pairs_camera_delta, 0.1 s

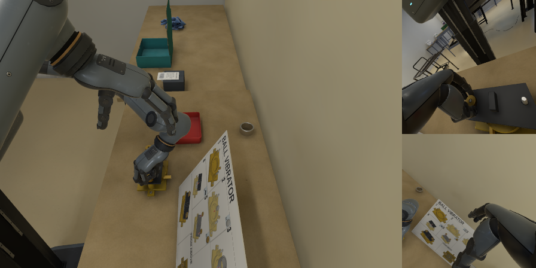R -114 -24 478, 1 74 68, 99 -9 9, 96, tips 17 -13 122, 29 106 123, 6 107 125, -18 107 121. L -171 141 901, 0 74 67, 85 -36 39, 25, tips 16 -26 124, 25 -67 125, 6 -67 125, -13 -40 67. Base. Camera 778, -1 -74 -68

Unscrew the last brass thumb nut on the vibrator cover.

R: position x=-1 y=-1 z=+0 rotation rx=+0.1 ry=+0.0 rz=+0.0 thumb thumb_x=+0 thumb_y=+0 thumb_z=+0 | L: position x=+0 y=+0 z=+0 rotation rx=+0.0 ry=+3.3 rz=+2.9 grip=-4 thumb thumb_x=+0 thumb_y=-4 thumb_z=-1 index index_x=+0 index_y=+3 index_z=+0 middle middle_x=+0 middle_y=+2 middle_z=+0 ring ring_x=+0 ring_y=+0 ring_z=+0 | base forward=+0 left=+0 turn_left=+0.0
